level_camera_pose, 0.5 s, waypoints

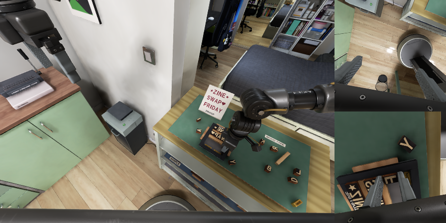R 278 594 273, -1 100 0, -61 0 -79, 30. L -266 182 286, 0 100 0, 85 0 -53, 110. Camera 632, 0 77 64, 100 0 0
R570648318499600500439500421030 L433546322500600500585500447110

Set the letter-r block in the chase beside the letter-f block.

R582639318499600500472500404037
